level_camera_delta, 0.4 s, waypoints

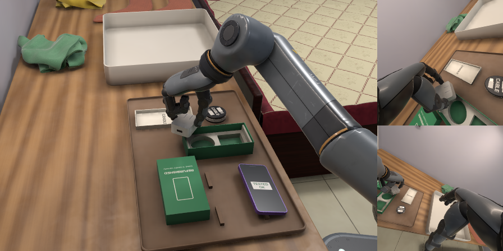R 158 227 894, 0 100 0, -99 0 12, 96, tips 17 -13 122, 29 106 123, 6 107 125, -18 107 121. L -2 473 677, -1 100 0, 97 1 -26, 22, tips 16 -20 124, 26 -73 125, 6 -45 63, -13 -42 57. Base. Camera 547, 1 59 81, 100 -1 0

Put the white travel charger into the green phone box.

R500500500500500500500 L552500500500560500485t502489499i499510498m500500500r500500500 B500500500
